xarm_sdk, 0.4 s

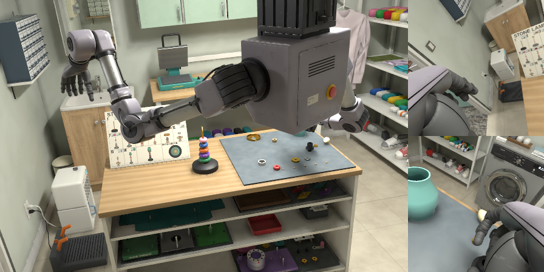R 382 -574 114, 32 0 -95, -31 -95 -11, 16, tips 15 24 109, 23 68 109, 5 44 75, -11 40 66, -27 38 60. L 592 424 535, 0 0 -100, -100 0 0, 96, tips 15 12 123, 26 -105 124, 5 -106 125, -16 -106 122, -40 -102 103. Base. Camera -663 881 901, 72 -56 -41, -64 -77 -8
right.set_servo_cartesian([381.6, -574.4, 114.2, -173.5, -17.8, -19.9])
right.set_gripper_position(145)
right.move_thumb(15.3, 24.5, 108.5)
right.move_index(22.8, 68.1, 109.2)
right.move_middle(5.0, 43.6, 74.7)
right.move_ring(-11.3, 39.7, 66.2)
right.move_little(-27.0, 37.7, 60.0)
left.set_servo_cartesian([592.5, 424.5, 535.0, -180.0, 0.0, -90.0])
left.set_gripper_position(850)
left.move_thumb(15.0, 12.0, 123.1)
left.move_index(25.9, -105.4, 124.4)
left.move_middle(5.0, -106.2, 125.3)
left.move_ring(-16.1, -106.4, 121.7)
left.move_little(-39.7, -102.0, 103.2)
base.move(0.0, 0.0, 0.0)

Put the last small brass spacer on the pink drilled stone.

right.set_servo_cartesian([346.9, -629.4, 70.7, -176.4, -20.9, -44.9])
right.set_gripper_position(147)
right.move_index(22.8, 68.5, 108.9)
right.move_middle(5.0, 43.7, 74.1)
right.move_ring(-11.4, 39.6, 66.2)
right.move_little(-27.0, 38.0, 59.9)
left.set_servo_cartesian([592.6, 424.5, 534.9, -180.0, 0.0, -90.0])
base.move(0.1, 0.0, 0.0)
